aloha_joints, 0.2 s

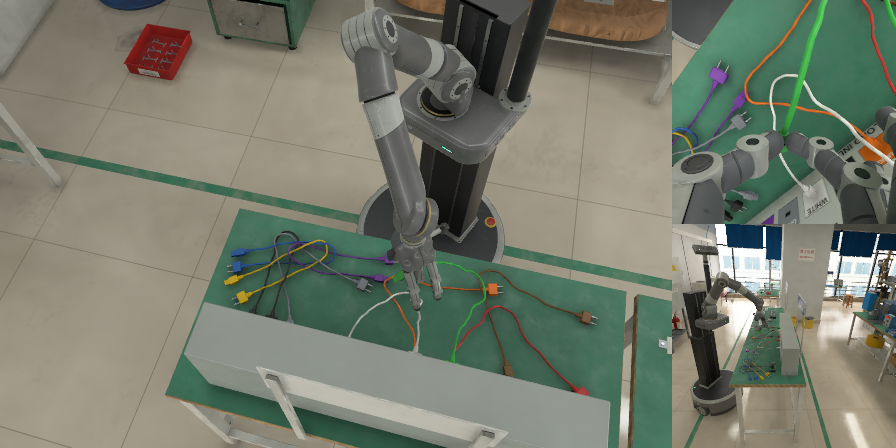R joints 21 39 58 114 -59 60 -21, 498 211 1019, 0 0 -100, 41 91 0, 0, tips 0 -13 173, 30 94 176, 0 11 177, -30 94 177. Torso joints 842. Base. Camera 1091 554 2471, -35 -35 -87, -64 77 -5
[0.365, 0.677, 1.019, 1.995, -1.034, 1.054, -0.368, 0.00, 0.000, -0.013, 0.173, 0.030, 0.094, 0.176, 0.000, 0.011, 0.177, -0.030, 0.094, 0.177, 0.842, 0.000, 0.000, 0.000]

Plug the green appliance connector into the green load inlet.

[0.287, 0.692, 1.023, 1.981, -1.084, 1.069, -0.332, 0.00, 0.000, 0.016, 0.155, 0.030, 0.095, 0.176, 0.000, -0.036, 0.142, -0.030, 0.094, 0.177, 0.843, 0.000, 0.000, 0.000]
